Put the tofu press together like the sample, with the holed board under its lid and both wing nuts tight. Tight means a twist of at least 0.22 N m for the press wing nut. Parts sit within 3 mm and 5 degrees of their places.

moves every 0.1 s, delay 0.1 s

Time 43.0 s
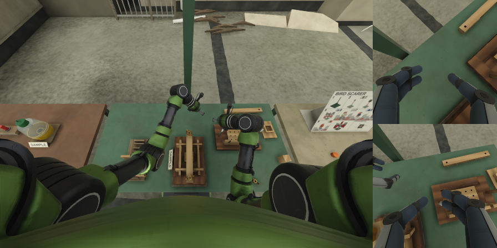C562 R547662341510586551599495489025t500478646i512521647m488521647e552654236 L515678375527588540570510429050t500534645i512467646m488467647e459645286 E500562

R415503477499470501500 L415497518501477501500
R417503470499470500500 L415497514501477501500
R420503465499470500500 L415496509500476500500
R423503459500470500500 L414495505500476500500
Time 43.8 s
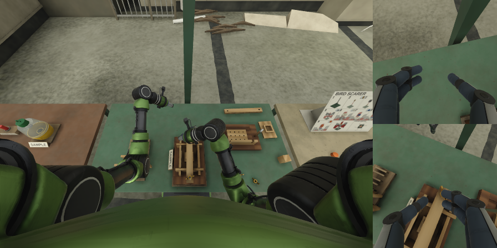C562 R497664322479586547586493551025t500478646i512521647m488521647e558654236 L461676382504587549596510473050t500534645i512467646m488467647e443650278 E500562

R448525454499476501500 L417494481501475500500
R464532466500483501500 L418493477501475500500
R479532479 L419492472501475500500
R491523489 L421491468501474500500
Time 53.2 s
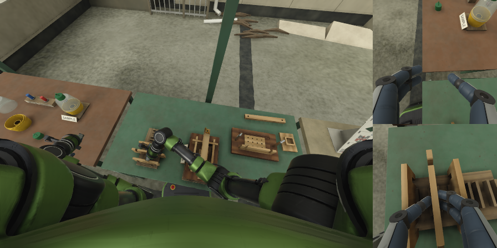C562 R440701309454587519525493597007t500488645i512512647m488512647e537652260 L360658304450585517532500595050t500534645i512467646m488467647e449655245 E500562

Rt500521489i500481491m500481491
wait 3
R501497499
R501486499
R502472501
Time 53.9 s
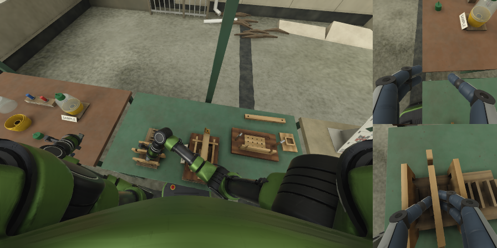C562 R440701308454587519525493597006t500489644i512512646m488512646e537652260 L360658304450585517532500595050t500534645i512467646m488467647e449655245 E500562

R508455508500504501500
R516444518500509501500
R528447534500516501500
R538457548500523500500
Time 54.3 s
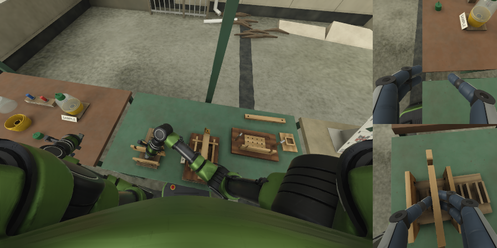C562 R442690311454586520528493596006t500489644i512512646m488512646e537652260 L360658304450585517532500595050t500534645i512467646m488467647e449655245 E500562

R546473559500528500500
R551485564501531500500
R553495566501532500500
R553499567501532500500
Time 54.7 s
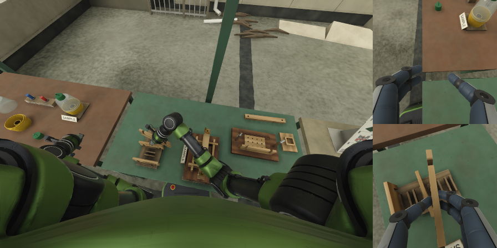C562 R455679328461586531552493585006t500489644i512512646m488512646e540653262 L360658304450585517532500595050t500534645i512467646m488467647e448655245 E500562

R554502566501533500500
R555503566501533500500
R557504564501534500500
R560503562501535500500
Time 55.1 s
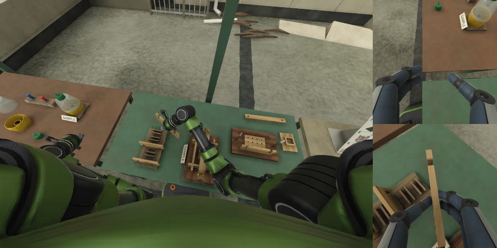C562 R472679349474586543579493562006t500489644i512512646m488512646e543653264 L360658304450585517532500595050t500534645i512467646m488467647e448655245 E500562

R563504557501537500500
R566503553501538500500
R568504546501539500500
R570504539502539499500
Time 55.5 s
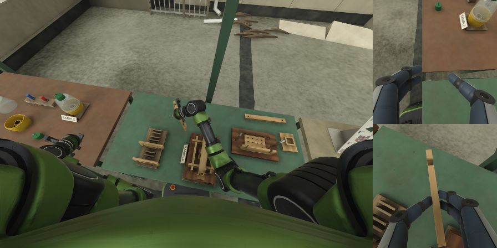C562 R491681367492586550596493527006t500489644i512512646m488512646e545652267 L360658304450585517532500595050t500534645i512467646m488467647e448655245 E500562

R571504531502539499500
R573504524502539499500
R574503517501539500500
R575503510501539500500
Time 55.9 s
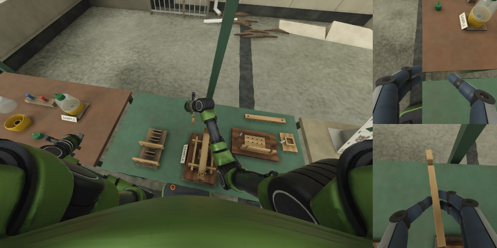C562 R514682379514586550599492486006t500489644i512512646m488512646e547652267 L359658304450585517532500595050t500534645i512467646m488467647e448655245 E500562

R576503502501538499500
R577504495501538499500
R579504487501539499500
R580504480501539499500t500520490
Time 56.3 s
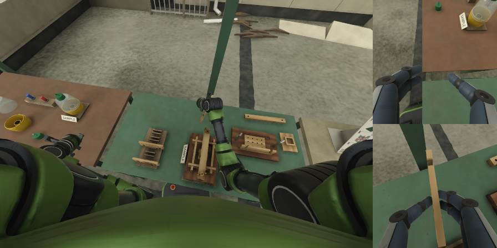C562 R538684380533586540585493447006t500489644i512512646m488512646e550653266 L359658304450585517532500595050t500534645i512467646m488467647e448655245 E500562

R580504473501538499500
R579504467501537499500
R578504462500536499500
R577504458500535499500
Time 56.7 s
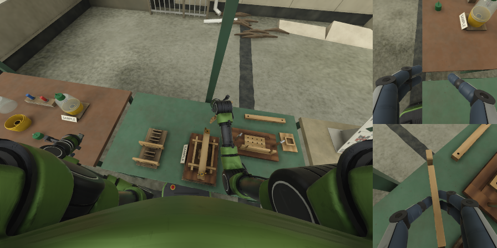C562 R563685373546585524556493418006t500489644i512512646m488512646e553654261 L359658304450585517532500595050t500534645i512467646m488467647e448655245 E500562

R576503456500534498500
R575503454500533498500
R574503453500533498500
R574505453500533499500
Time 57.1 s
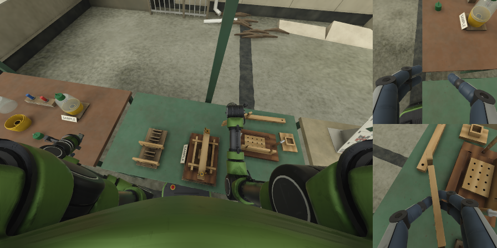C562 R587686360552585506522493403006t500489644i512512646m488512646e554654255 L359658304450585517532500595050t500534645i512467646m488467647e448655245 E500562

R571508455500532499500
R566512458499529499500
R550518468499522499500
R532521478499514499500
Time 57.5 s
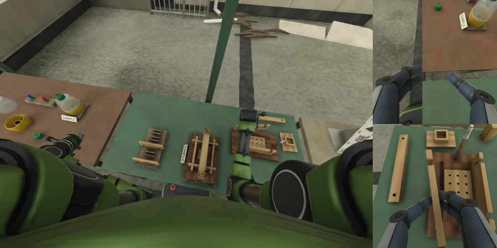C562 R609689345551585488488493401006t500489644i512512646m488512646e555655253 L359658304450585517532500595050t500534645i512467646m488467647e448655245 E500562

R516517488
R507510494500503499500
hold
hold
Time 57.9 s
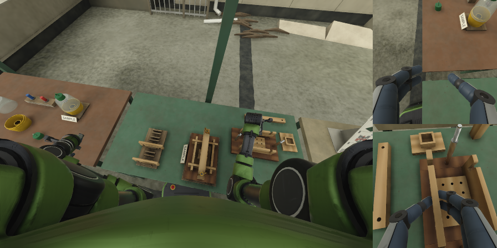C562 R617694340550585481476492403006t500489644i512512646m488512646e556655252 L359658304450585517532500595050t500534645i512467646m488467647e448655245 E500562

hold
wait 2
R499499500
hold
hold
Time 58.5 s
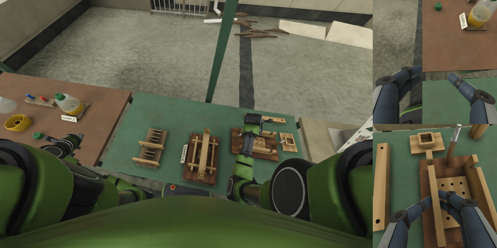C562 R618695339550584481476493403006t500489644i512512646m488512646e556655252 L359658304450585517532500595050t500534645i512467646m488467647e448655245 E500562

R499499499
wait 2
R500500499499501500500
R500503499498501501500t500519491i500480491m500480491
R500505500497502501500
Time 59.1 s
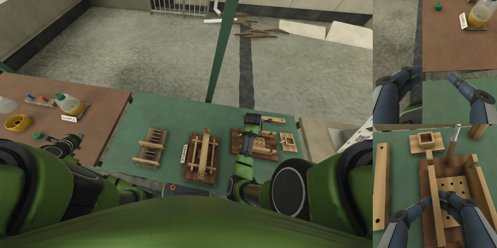C562 R617695339550584480475492403006t500489644i512512646m488512646e556655252 L359658304450585517532500595050t500534645i512467646m488467647e448655245 E500562

R499506500
R499507500
R499506498
R499504496
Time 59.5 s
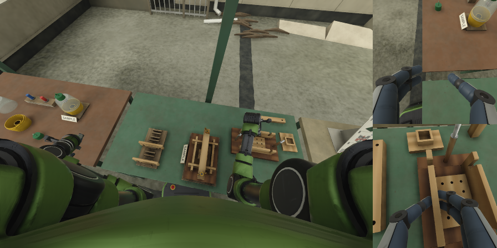C562 R617697340549584477474490404006t500489645i512511646m488511646e556654254 L359658304450585517532500595050t500534645i512467646m488467647e448655245 E500562

R498503496
R497502498
R498502500500500501500
R500503500500500503500
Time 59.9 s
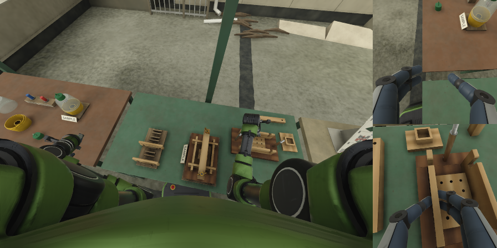C562 R616698339549584477474490404006t500488645i512512646m488511646e556655253 L359658304450585517532500595050t500534645i512467646m488467647e448655245 E500562

R501504500
R502505499500500503500
hold
hold
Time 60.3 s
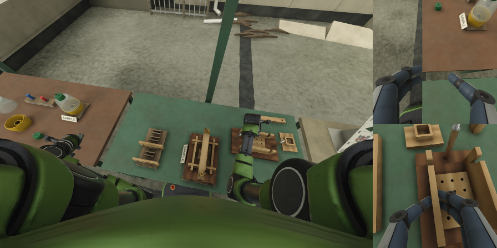C562 R617700339547586477474489404006t500489645i512511646m488511646e556654254 L359658304450585517532500595050t500534645i512467646m488467647e448655245 E500562

hold
hold
R500499499
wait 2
R500500499
hold
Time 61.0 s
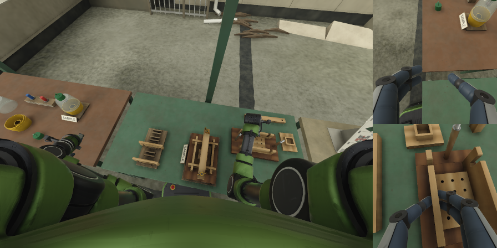C562 R617700339546586477474489404006t500488645i512511646m488511646e556654254 L359658304450585517532500595050t500534645i512467646m488467647e448655245 E500562

Rt500510496i500490496m500490496
R500501499t500499500i500499500m500499500
R500502499t500498500i500501500m500501500
Rt500498500i500503500m500503500
Rt500497500i500504500m500504500
Rt500495500i500506500m500506500
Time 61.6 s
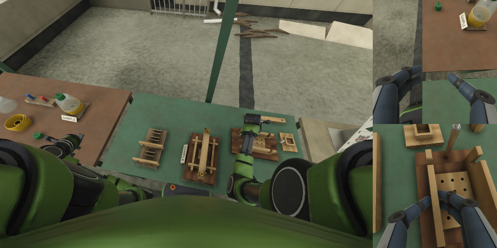C562 R617700339546586477474489404010t500486645i512513647m488513647e557654254 L359658304450585517532500595050t500534645i512467646m488467647e448655245 E500562

Rm500504500
Ri500503500
hold
hold
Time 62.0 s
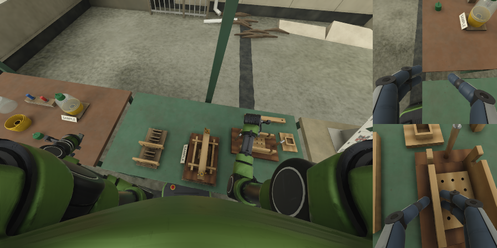C562 R617700339546586477474489404020t500481645i512519647m488518647e556654254 L359658304450585517532500595050t500534645i512467646m488467647e448655245 E500562

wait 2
R500493499
R500481499
R494468502500496501500t500497500i500502500m500503500
R483457507497490502500
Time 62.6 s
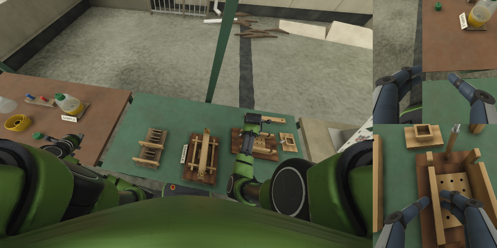C562 R617697339546586477474489404021t500481645i512519647m488518647e556654254 L359658304450585517532500595050t500534645i512467646m488467647e448655245 E500562

R469460514495481503500i500502500
R456473520492474504500
R447489524490469504500
R443500525489466504500
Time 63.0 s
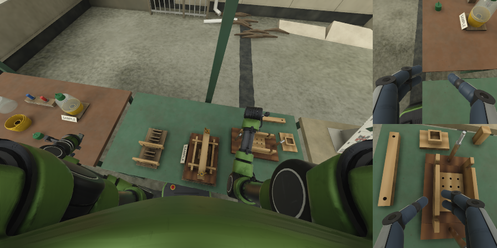C562 R607687344548586482494483402026t500478645i512521647m488521647e556654256 L359658304450585517532500595050t500534645i512467646m488467647e448655245 E500562

R440506524490464503500
R439508523491464503500
R437509521491464503500
R436508519492464503500
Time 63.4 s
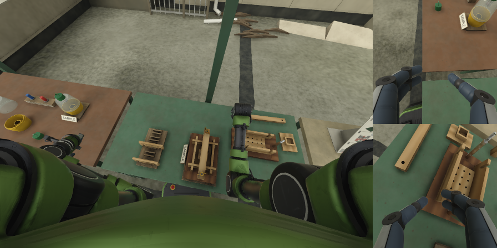C562 R589688352550586491532472409026t500478645i512521647m488521647e555654258 L359658304450585517532500595050t500534645i512467646m488467647e448655245 E500562

R435508516493463503500
R434507514494463503500
R433507512494463503500
R432506509495463503500
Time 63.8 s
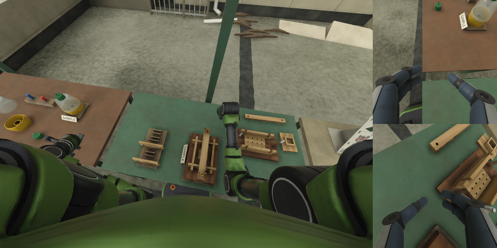C562 R568691358549587504565467431026t500478645i512521647m488521647e554654259 L359658304450585517532500595050t500534645i512467646m488467647e448655245 E500562

R431506506496463503500
R430506503497463503500
R429505500497463504500
R428505497498463504500
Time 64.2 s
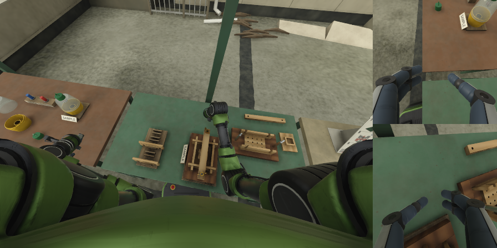C562 R547693361543589519587466464026t500478645i512521647m488521647e551654261 L359658304450585517532500595050t500534645i512467646m488467647e448655245 E500562

R427504494498463505500
R427503490499463505500
R427502487499463506500
R427501483500463507500
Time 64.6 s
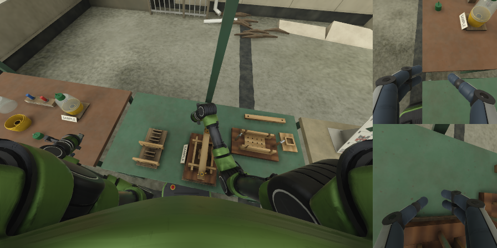C562 R523694360529591531595469502026t500478645i512521647m488521647e549653262 L359658304450585517532500595050t500534645i512467646m488467647e448655245 E500562

R426500479500463507500
R426499474501463508500
R427498469501463509500
R429497465501463510500
